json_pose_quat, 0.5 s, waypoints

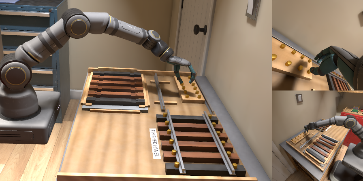R 687 135 98, 28 -12 -95, 88 -35 30, 26, tips 13 20 105, 18 59 105, 3 59 106. Base. Camera 406 -1036 578, 6 91 -41, 100 -4 6
{"arm": {"position": [0.687, 0.135, 0.098], "rotation": [0.131, 0.819, 0.553, 0.081], "gripper": 0.026, "thumb": [0.013, 0.020, 0.105], "index": [0.018, 0.059, 0.105], "middle": [0.003, 0.059, 0.106]}, "base": [0.000, 0.000, 0.000]}

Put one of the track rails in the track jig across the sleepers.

{"arm": {"position": [0.767, 0.081, 0.076], "rotation": [0.148, 0.701, 0.682, 0.144]}}
